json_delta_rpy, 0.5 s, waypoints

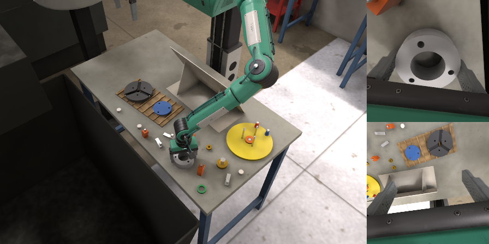R 501 5 1400, 0 0 -100, 0 -100 0, 110. L 559 423 883, 0 0 -100, 88 -48 0, 93. Base. Camera 1043 1001 2023, -42 -50 -76, -76 65 -1

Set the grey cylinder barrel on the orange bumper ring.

{"right": {"position": {"x": 0.3, "y": 0.0, "z": -0.1}}, "left": {"position": {"x": -4.8, "y": 1.2, "z": 25.5}, "rotation": {"roll": -0.1, "pitch": 0.1, "yaw": 0.0}, "grip": 0.76}}
